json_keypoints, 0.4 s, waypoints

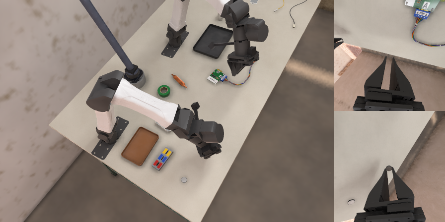R 457 -146 873, 40 27 -88, 64 61 48, 15. L 432 132 934, 34 -35 -88, 30 92 -25, 15. Camera 576 -534 1763, -32 40 -86, 87 48 -10
{"right": {"points": [408.6, -177.9, 977.8, 445.8, -156.3, 864.4, 468.0, -135.2, 881.1]}, "left": {"points": [391.2, 173.2, 1038.8, 437.0, 147.9, 929.4, 426.4, 115.4, 938.2]}}

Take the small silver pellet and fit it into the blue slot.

{"right": {"points": [378.2, -176.8, 984.9, 429.6, -133.7, 883.9, 453.3, -123.5, 906.0]}, "left": {"points": [374.7, 118.0, 1035.7, 429.0, 69.5, 938.7, 413.2, 40.2, 951.0]}}
